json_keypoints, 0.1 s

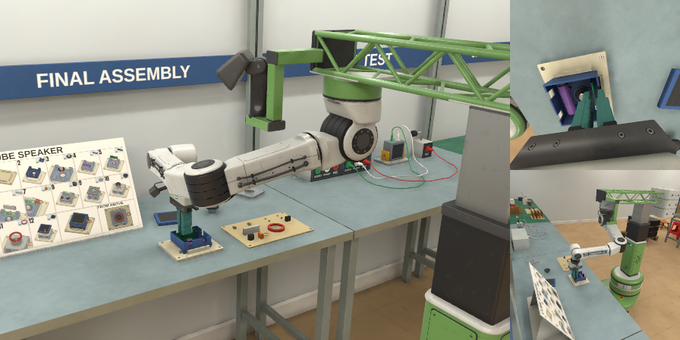R 723 256 49, 0 0 -100, 100 -2 0, 13. Base. Camera -604 937 732, 78 -55 -31, -57 -82 3
{"arm": {"points": [723.4, 255.9, 169.2, 706.6, 255.8, 49.3, 739.3, 255.3, 49.1]}, "base": [0.0, 0.0, 0.000]}

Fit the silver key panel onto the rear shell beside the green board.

{"arm": {"points": [721.6, 248.8, 189.8, 704.8, 248.9, 69.8, 737.5, 248.4, 69.7]}, "base": [0.1, 0.2, 0.000]}
